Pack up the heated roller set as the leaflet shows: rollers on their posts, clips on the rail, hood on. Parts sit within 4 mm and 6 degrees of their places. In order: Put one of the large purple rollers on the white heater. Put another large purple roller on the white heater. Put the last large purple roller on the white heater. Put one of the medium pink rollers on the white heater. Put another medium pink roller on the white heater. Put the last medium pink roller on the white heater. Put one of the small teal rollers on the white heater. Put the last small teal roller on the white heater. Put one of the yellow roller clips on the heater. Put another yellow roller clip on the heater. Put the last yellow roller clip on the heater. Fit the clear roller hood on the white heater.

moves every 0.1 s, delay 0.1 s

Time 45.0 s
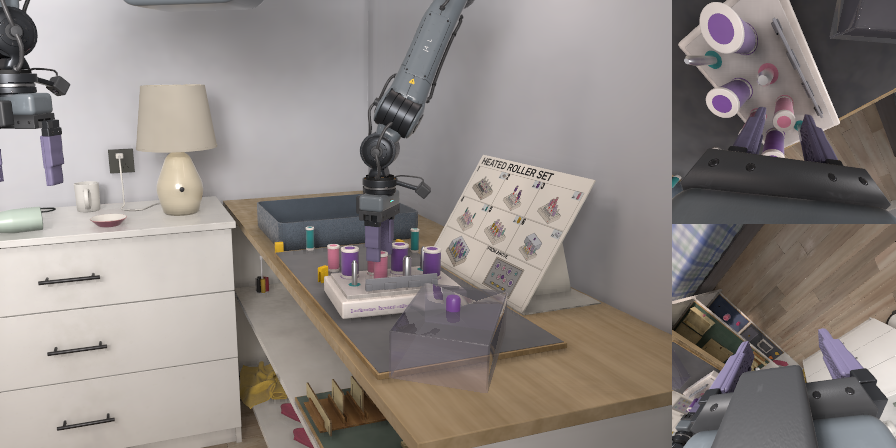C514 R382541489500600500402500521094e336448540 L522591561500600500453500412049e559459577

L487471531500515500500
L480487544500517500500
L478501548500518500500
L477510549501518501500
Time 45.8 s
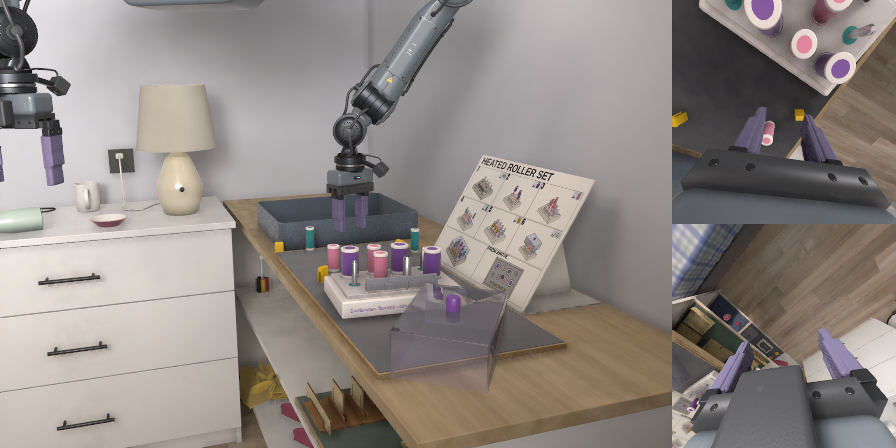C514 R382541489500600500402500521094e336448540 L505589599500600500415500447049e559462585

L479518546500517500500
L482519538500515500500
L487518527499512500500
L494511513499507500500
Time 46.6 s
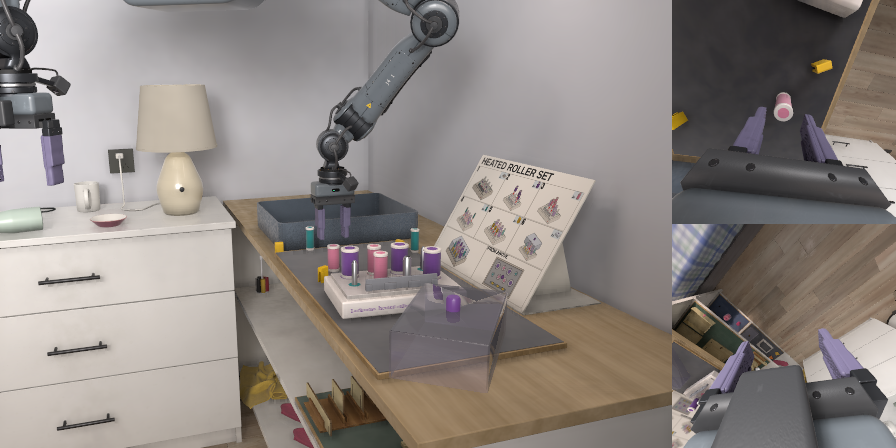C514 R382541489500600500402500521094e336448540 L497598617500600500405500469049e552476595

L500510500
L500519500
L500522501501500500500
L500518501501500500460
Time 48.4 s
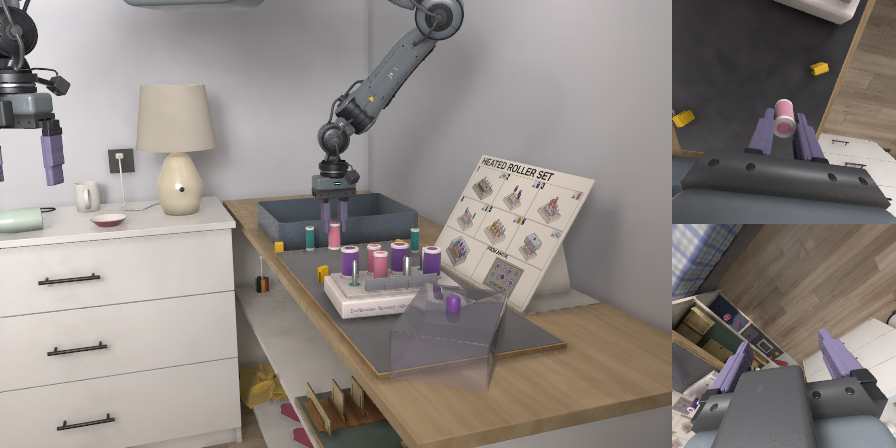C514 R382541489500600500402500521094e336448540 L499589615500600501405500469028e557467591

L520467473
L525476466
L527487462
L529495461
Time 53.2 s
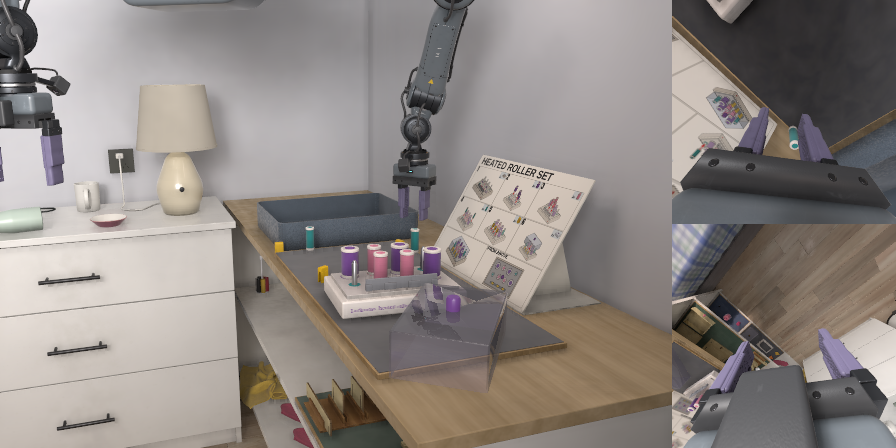C514 R382541489500600500402500521094e336448540 L548590634500600500419500559042e561457593

L507513548500517500500
L505516538500515499500
L504515530500512499500
L502510515500507500500
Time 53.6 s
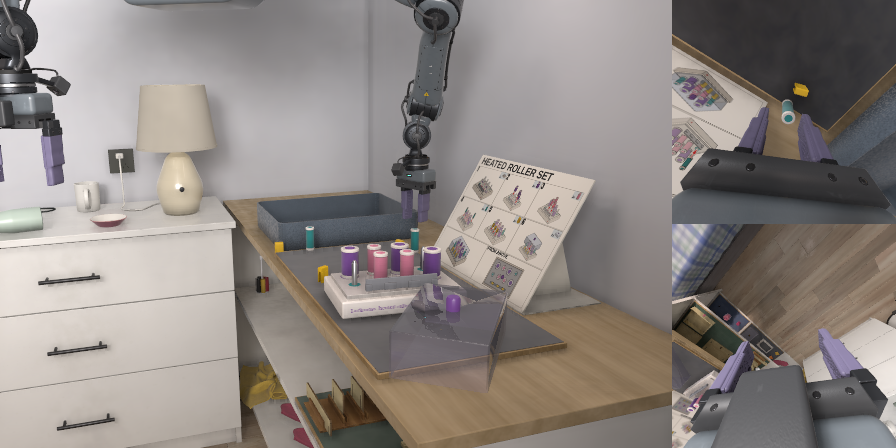C514 R382541489500600500402500521094e337448540 L551597653500600500435500576042e555468604

hold
hold
hold
L501510500
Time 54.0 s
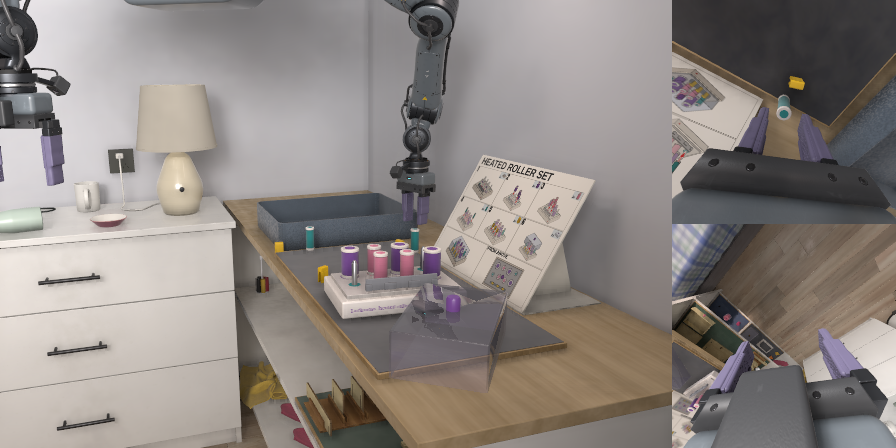C514 R382541489500600500402500521094e337448540 L551598655500600500438500579042e553471607

L501520500500500499500
L499522500
L500518501500500500460
L501511500500500500460
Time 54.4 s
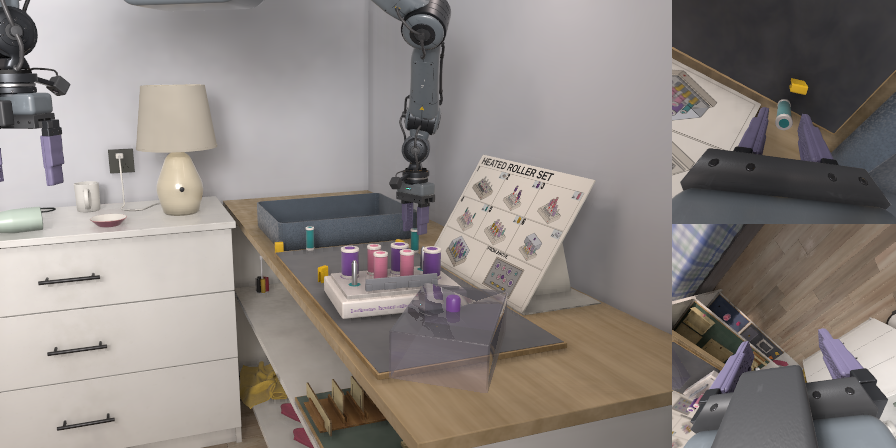C514 R382541489500600500402500521094e337448540 L551606655500600500438500579042e549476610

L500505500500500500460
hold
hold
L500500500500500500473
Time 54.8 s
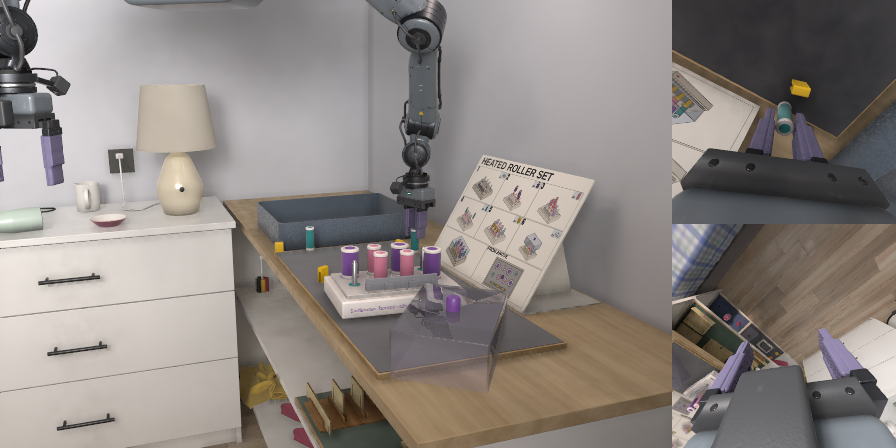C514 R382541489500600500402500521094e337448540 L551608655500600500438500579022e547478612

hold
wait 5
L500487493500501500500
L499474484500503500500
L500473470500505500500
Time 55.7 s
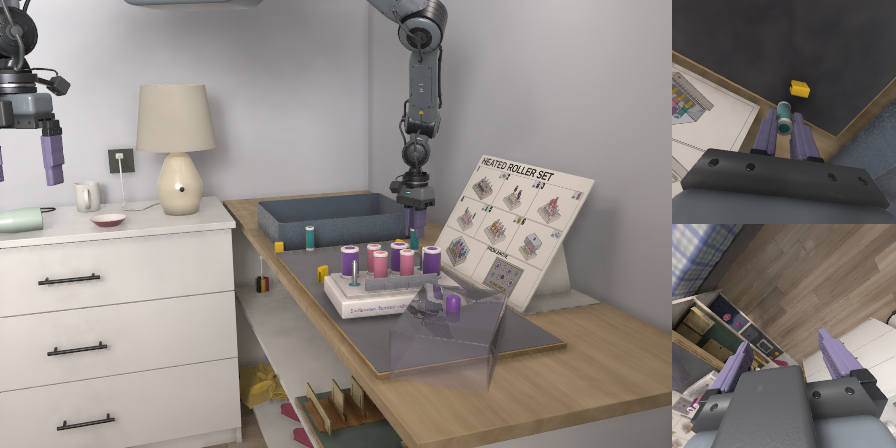C514 R382541489500600500402500521094e336448540 L551604653500600500439500580021e552473607

L498478460500506500500
L497482453500506500500
L498484451500506501500
L498486451500506501500
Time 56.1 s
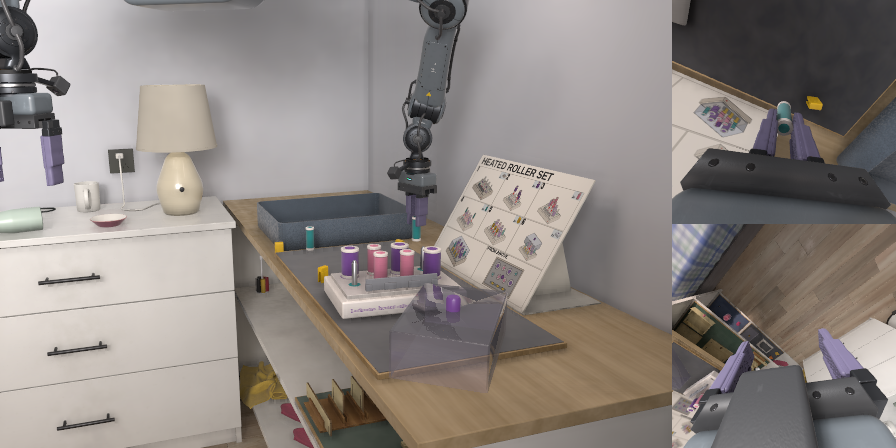C514 R382541489500600500402500521094e337448540 L550595635501600500447501585021e560461593

L498486451500506500500
L497486452500507500500
L498486452500507500500
L498486451500506500500
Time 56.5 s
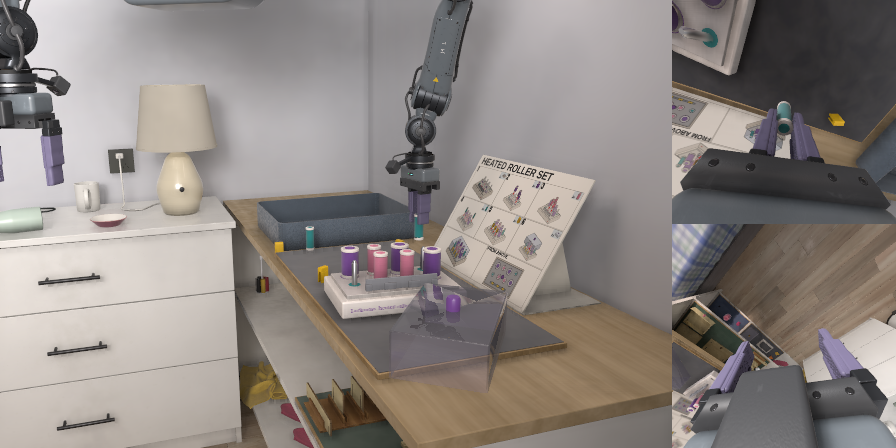C514 R382541489500600500402500521094e337448540 L549588614501600500456501590021e563449583

L498486451500506501500
L498487452500506501500
L498488453500506500500
L498492458500505500500
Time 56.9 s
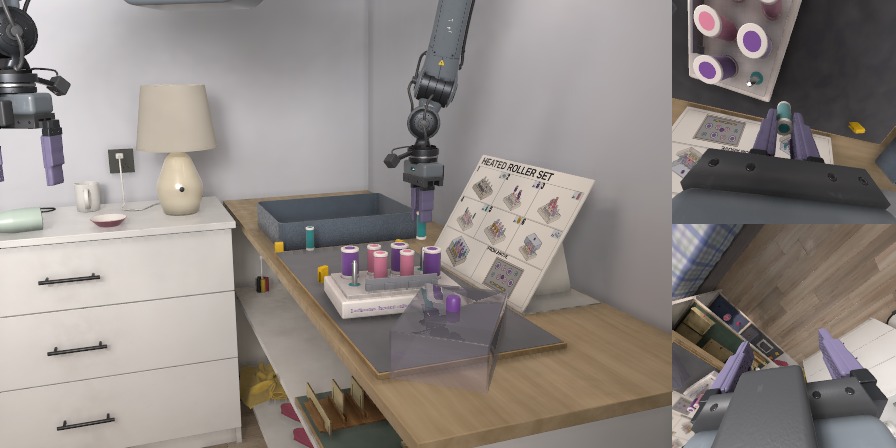C514 R382541489500600500402500521094e337448540 L548583595500600500463500593021e564441578

L498497468501504500500
L499499483
L500500495500501500500
hold
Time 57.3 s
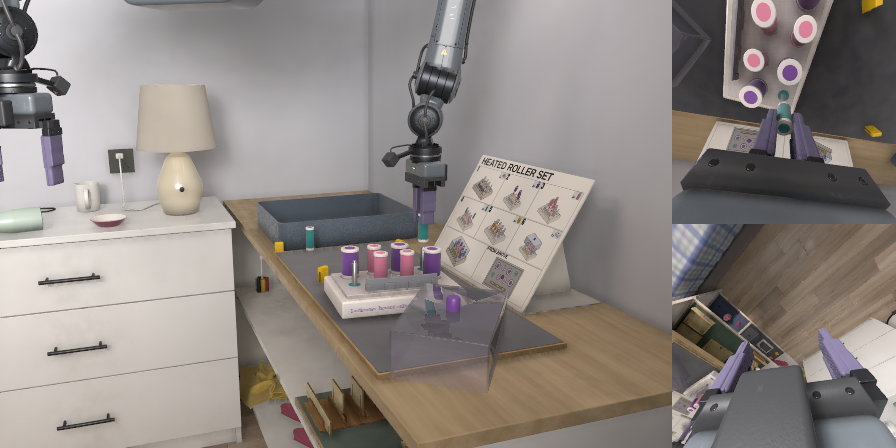C514 R382541489500600500402500521094e337448540 L547581581500600500469500595021e564437576

hold
L500505500
L500510500
L499511500
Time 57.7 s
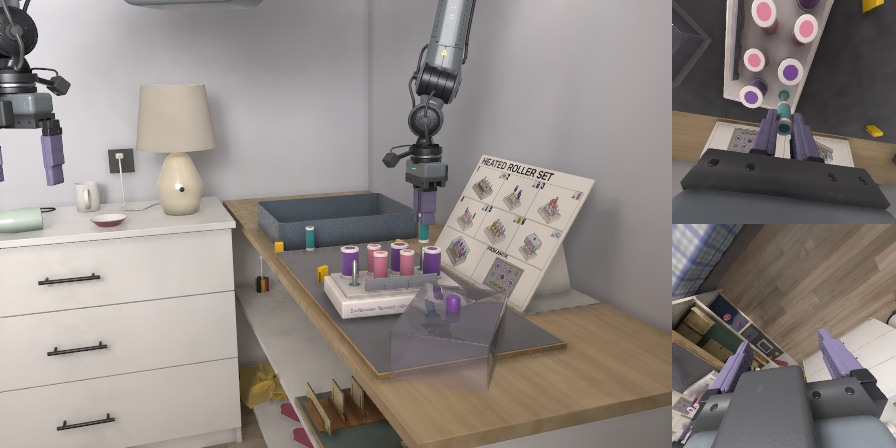C514 R382541489500600500402500521094e337448540 L547582581500600500469500595021e564439576

L500511500
L500516500
L500521500
L499522500
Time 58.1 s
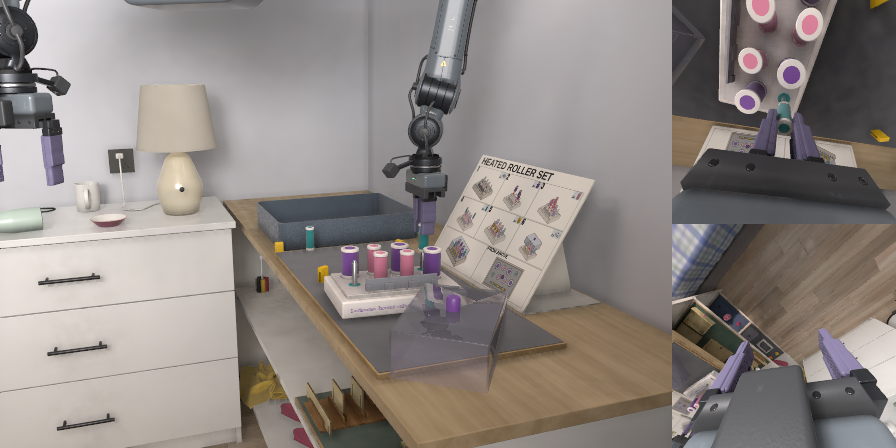C514 R382541489500600500402500521094e337448540 L547587581500600500469500595021e563444576

L500520500
L500514500
L500507500500500500510
L500502500500500500509
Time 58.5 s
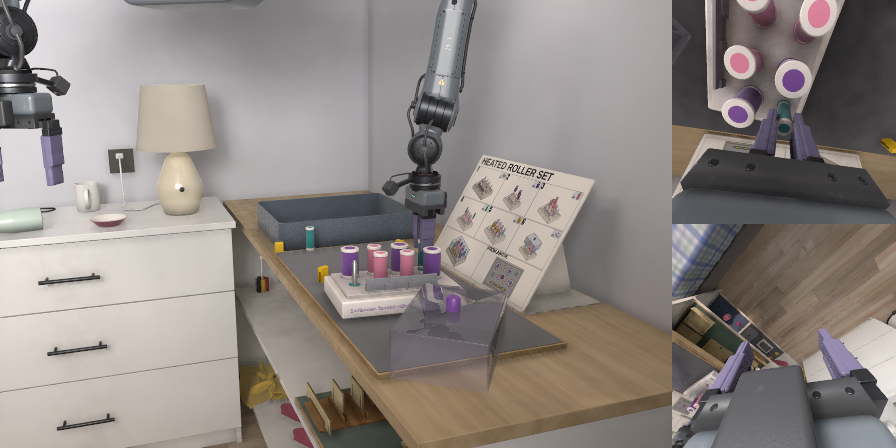C514 R382541489500600500402500521094e337448540 L547596581500600500469500595021e561452577

L500501500
hold
hold
hold
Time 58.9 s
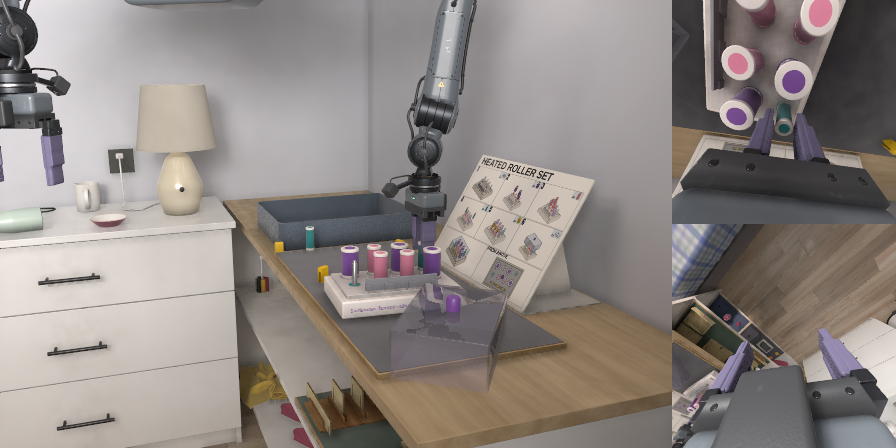C514 R382541489500600500402500521094e337448540 L547597581500600500469500595030e561452577

hold
hold
L500484501500498500512
L498469503500496500500
L490469514500492500500
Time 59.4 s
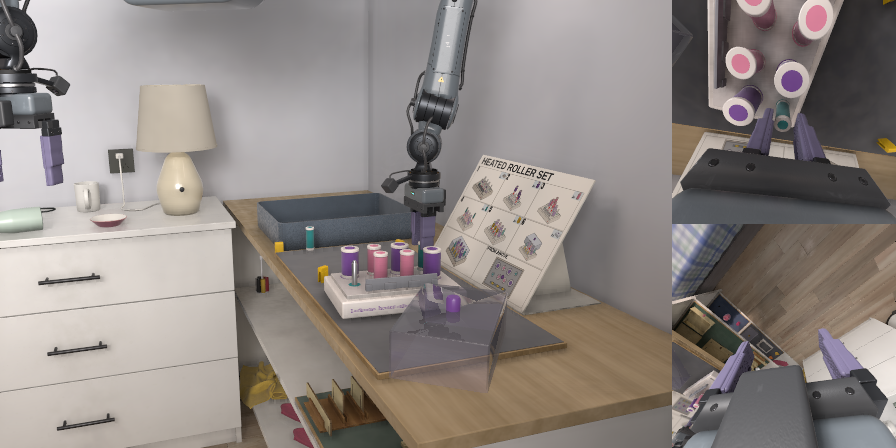C514 R382541489500600500402500521094e336448540 L546590582500600500466500594030e563446577

L477478528500487500500
L469489537500484500500
L468498539500484500500
L467504539500484500500
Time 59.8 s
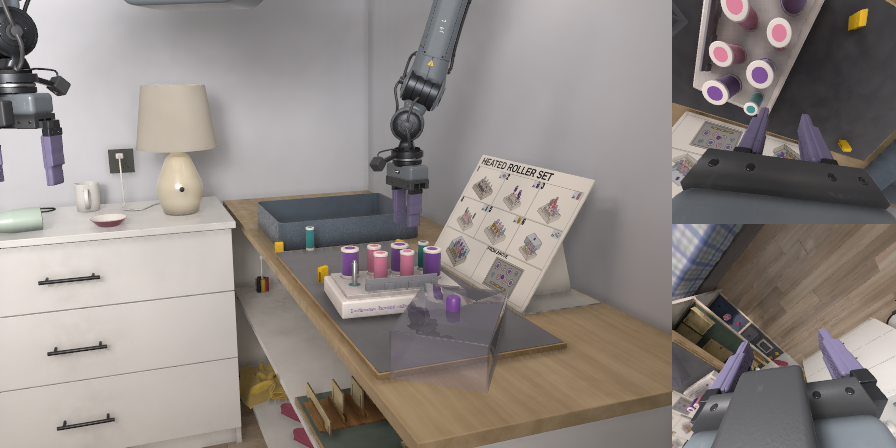C514 R382541489500600500402500521094e337448540 L535584596500600500447500585042e563445579

L467506539500483500500
L467506539500483500500
L468506539499484500500
L468506539499484500500
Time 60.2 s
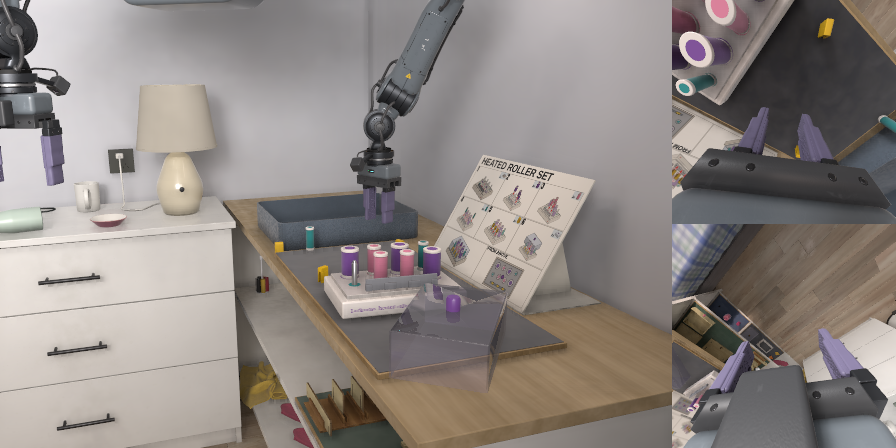C514 R382541489500600500402500521094e337448540 L523586611500600500429500571042e562454583

L468506539500484500500e488531520
L468506538500484500500
L468506538500484500500
L468506540500484500500
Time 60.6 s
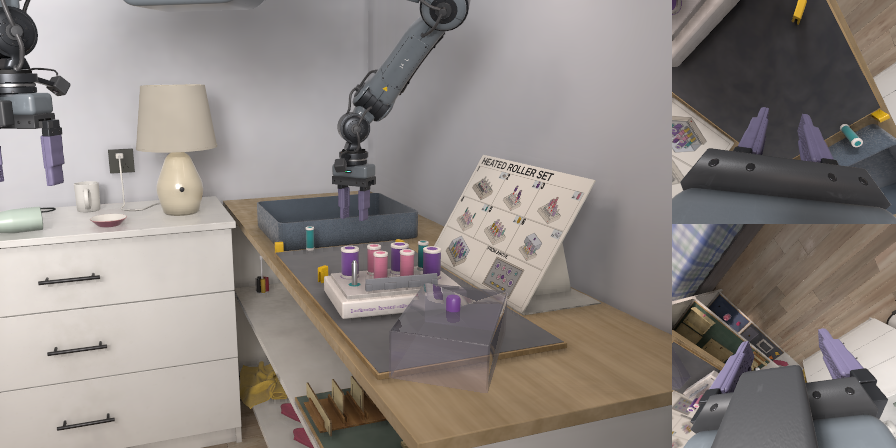C514 R382541489500600500402500521094e336448540 L507589631500600500412500548042e555470596

L468507539500484500500
L468506538500484500500
L468506538500484500500
L468508538500484500500
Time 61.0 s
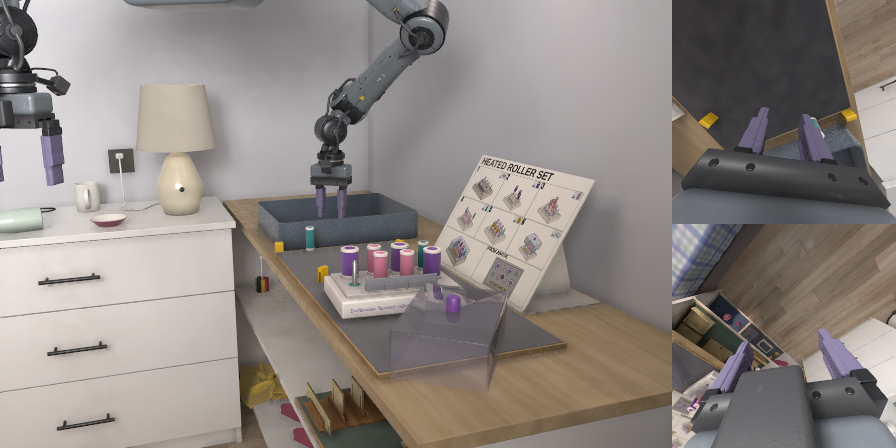C514 R382541489500600500402500521094e336448540 L493592648500600500403500525042e545481611

L469510537500484500500
L475512530500486500500
L482513522500490500500
L491509510500495500500
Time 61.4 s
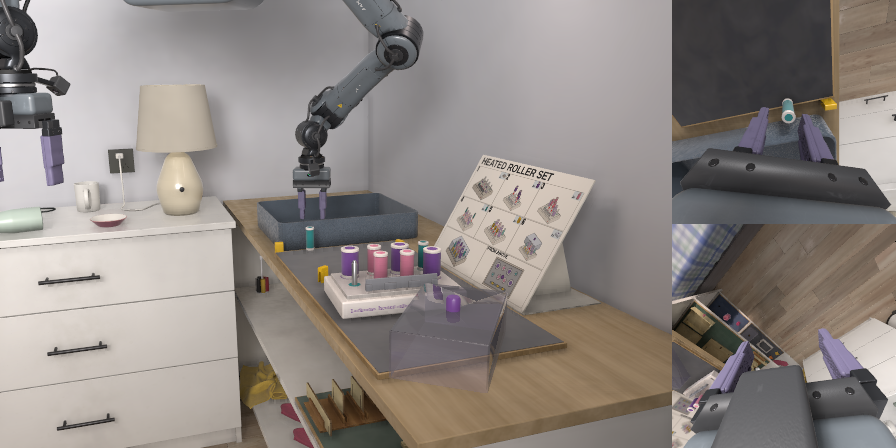C514 R382541489500600500402500521094e336448540 L482597662500600500400500505042e534487624

L497502503500498500500
hold
L500500500
L500502500
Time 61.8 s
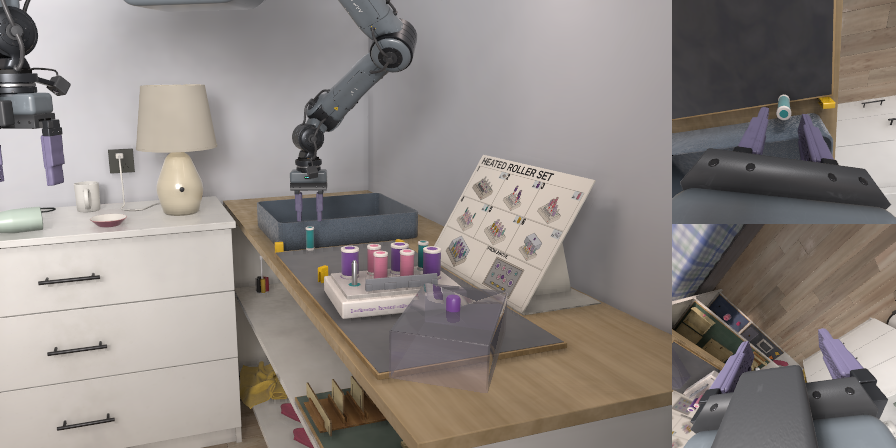C514 R382541489500600500402500521094e336448540 L482598663500600500400500503042e533487625

L500510500
L500519500
L500521500
L500518500500500500460
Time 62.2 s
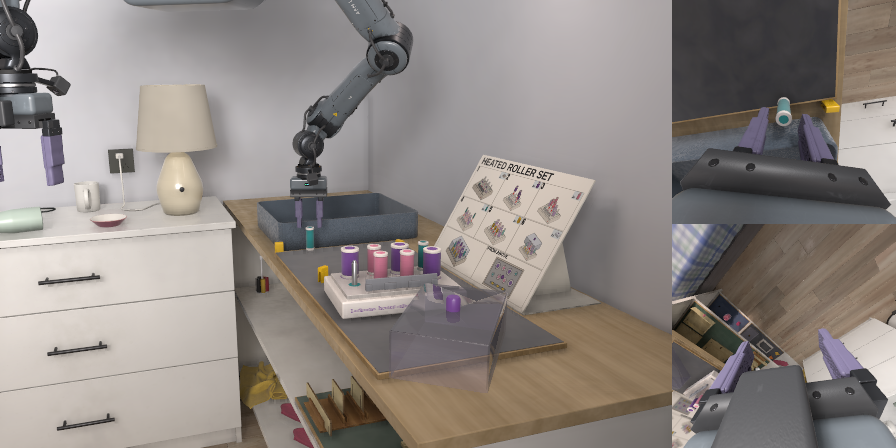C514 R382541489500600500402500521094e336448540 L482604663500600500400500503042e531489625

L500512501501500500460
L500505500501500500460
hold
L500500500500500500460
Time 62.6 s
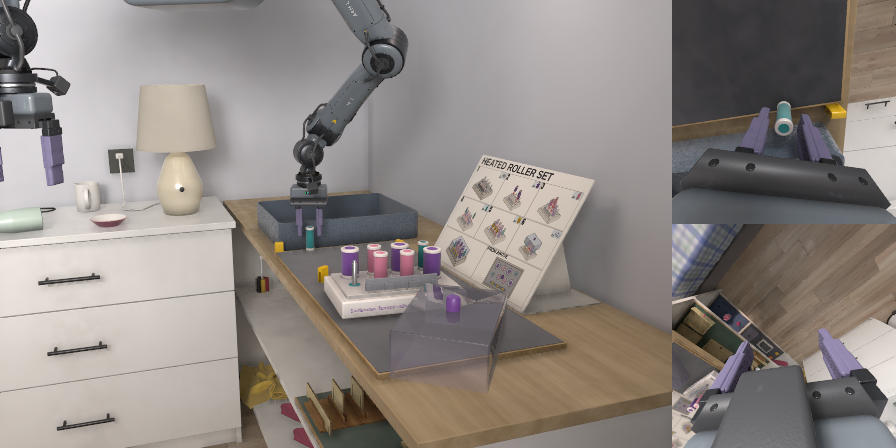C514 R382541489500600500402500521094e336448540 L482608663500600500400500503026e529491625

hold
hold
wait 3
L500483499
L500466498
